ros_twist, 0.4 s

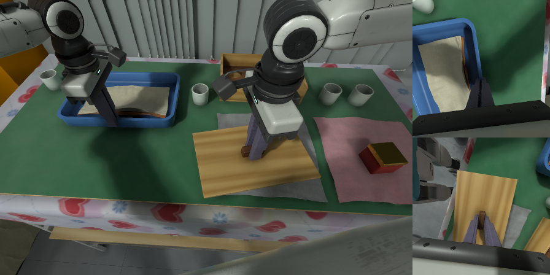R 361 -170 83, 0 0 -100, 100 -4 0, 18. L 551 149 49, 0 1 -100, -97 24 0, 5. Base. Head -12 53. Camera 142 -16 458, 58 -13 -80, -22 -98 0

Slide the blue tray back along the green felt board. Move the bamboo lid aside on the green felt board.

right_twist: {linear: {x: 0.014, y: 0.078, z: -0.001}, angular: {x: 0.01, y: 0.00, z: -0.08}}
right_gripper: {position: 0.013}
left_twist: {linear: {x: -0.028, y: 0.008, z: -0.006}, angular: {x: 0.00, y: 0.00, z: 0.00}}
left_gripper: {position: 0.005}
cmd_vel: {linear: {x: 0.000, y: 0.000}, angular: {z: 0.000}}
head: {pan: 0.00, tilt: 0.00}
